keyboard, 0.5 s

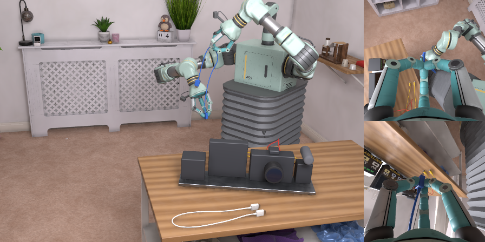R 129 702 1892, 37 81 -46, 84 -9 53, 4, tips 0 -20 145, 5 2 146, -4 2 146. L 139 385 1845, -62 75 24, -23 -46 86, 0, tips 0 7 133, 7 -4 133, -7 -5 134. Base. Camera 854, 1 36 93, 100 -2 0

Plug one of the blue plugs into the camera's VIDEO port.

R> d65 f12 s74 k23 e4 l8 z44 L> d72 f39 s95 k6 e3 l10 z12
